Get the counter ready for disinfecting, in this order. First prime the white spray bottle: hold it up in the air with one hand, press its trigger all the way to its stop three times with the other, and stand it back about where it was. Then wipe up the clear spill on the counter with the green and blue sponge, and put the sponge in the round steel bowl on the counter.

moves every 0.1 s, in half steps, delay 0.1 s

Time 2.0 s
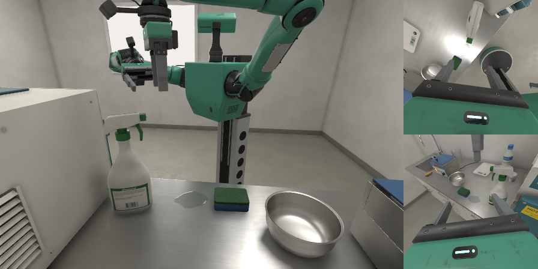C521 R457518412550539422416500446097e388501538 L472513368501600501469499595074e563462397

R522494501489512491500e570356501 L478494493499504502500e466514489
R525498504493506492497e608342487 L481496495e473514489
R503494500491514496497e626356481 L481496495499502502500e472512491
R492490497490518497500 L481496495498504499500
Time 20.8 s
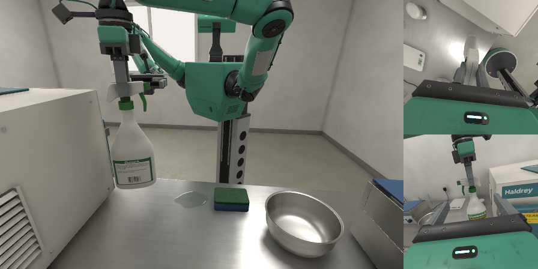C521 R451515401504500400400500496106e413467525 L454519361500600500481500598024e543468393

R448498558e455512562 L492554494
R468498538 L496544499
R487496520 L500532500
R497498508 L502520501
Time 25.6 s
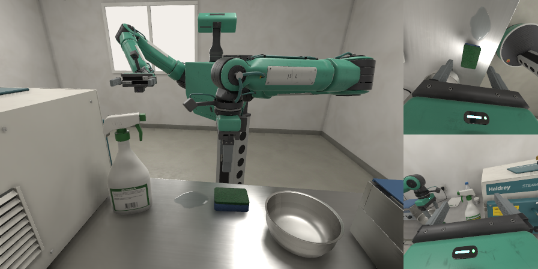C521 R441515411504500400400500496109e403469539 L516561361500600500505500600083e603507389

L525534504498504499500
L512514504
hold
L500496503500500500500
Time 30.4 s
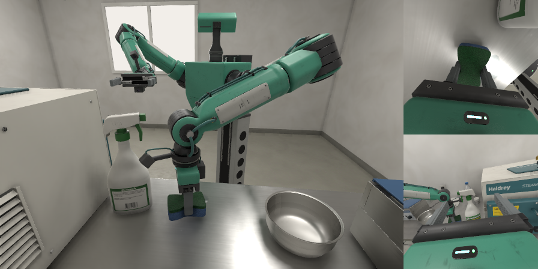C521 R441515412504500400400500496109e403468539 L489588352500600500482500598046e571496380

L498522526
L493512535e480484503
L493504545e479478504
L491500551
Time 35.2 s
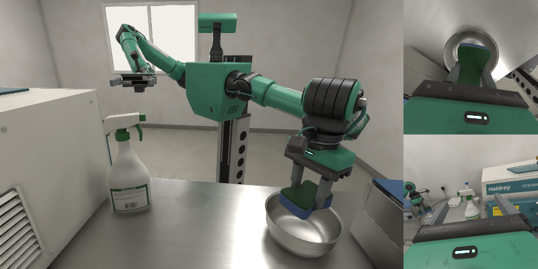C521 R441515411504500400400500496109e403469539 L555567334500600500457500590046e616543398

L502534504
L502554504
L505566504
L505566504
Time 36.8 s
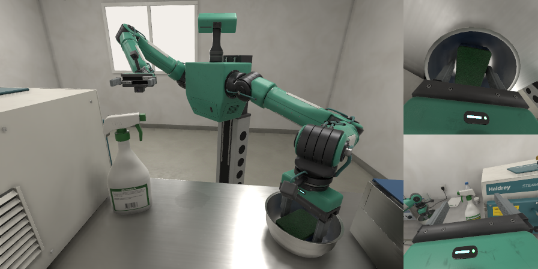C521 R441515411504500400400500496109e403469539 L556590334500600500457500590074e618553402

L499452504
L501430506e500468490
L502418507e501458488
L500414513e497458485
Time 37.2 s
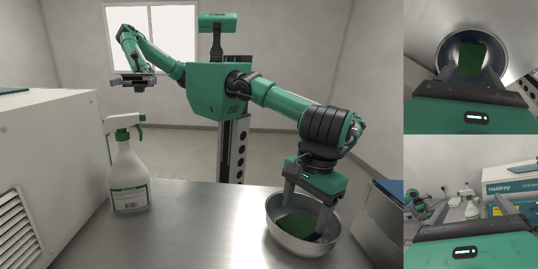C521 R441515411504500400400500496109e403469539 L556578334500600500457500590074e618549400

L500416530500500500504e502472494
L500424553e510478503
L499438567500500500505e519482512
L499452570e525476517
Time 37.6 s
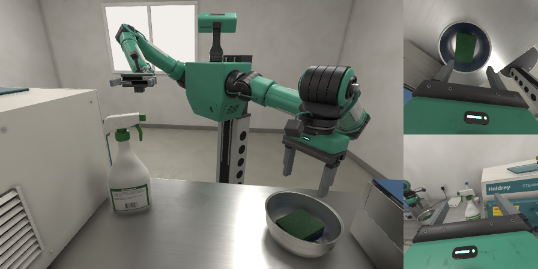C521 R441515411504500400400500496109e403469539 L556561342500600500457500590084e619544400

L500462568500500500505e530468520
L499464570e527466521
L499462570e525462519
L499466564e524462518
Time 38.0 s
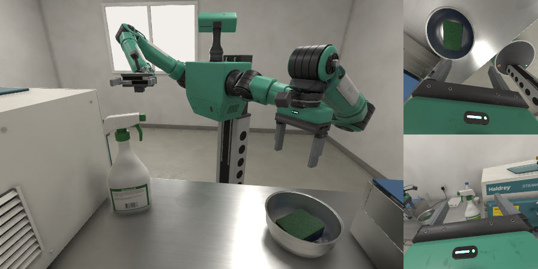C521 R441514411504500400400500496109e403469539 L556552357500600499457501590088e625538404

L498474552e517474513
L499480534e511482509
L499492517
hold
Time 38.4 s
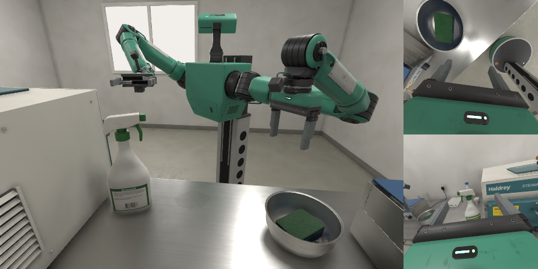C521 R441514412504500400400500496109e403469540 L556547367500600499457501590088e629532408

L500498503
hold
hold
hold
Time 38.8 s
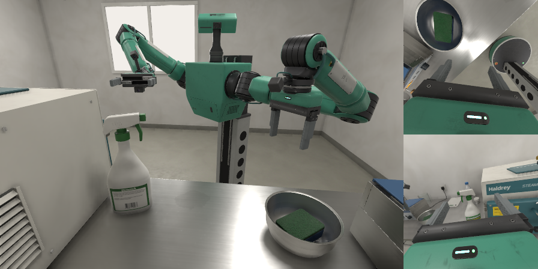C521 R441515411504500400400500496109e403469539 L556547367500600500457500590088e629532408

hold
hold
hold
hold
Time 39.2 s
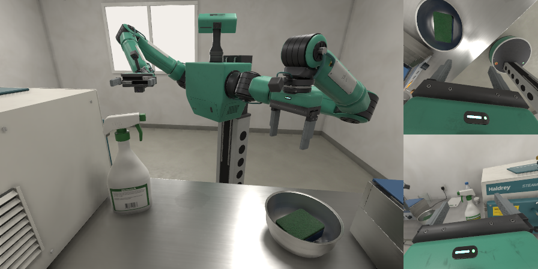C521 R441515411504500400400500496109e403469539 L556547367500600500457500590088e629532408

hold
hold
hold
hold
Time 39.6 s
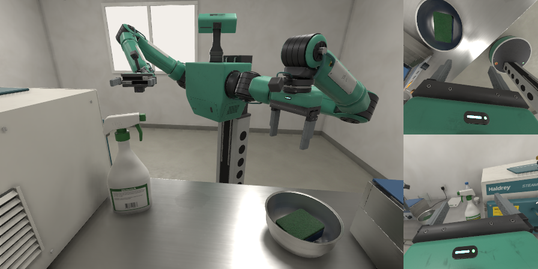C521 R441515411504500400400500496109e403469539 L556547367500600500457500590088e629532408

hold
hold
hold
hold
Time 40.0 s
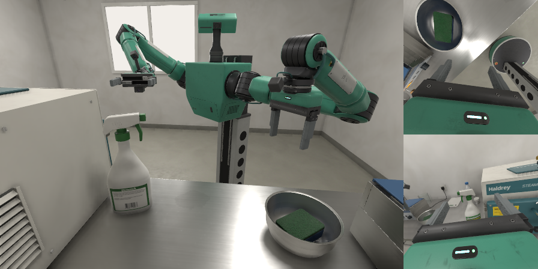C521 R441515411504500400400500496109e403469539 L556547367500600500457500590088e629532408

done
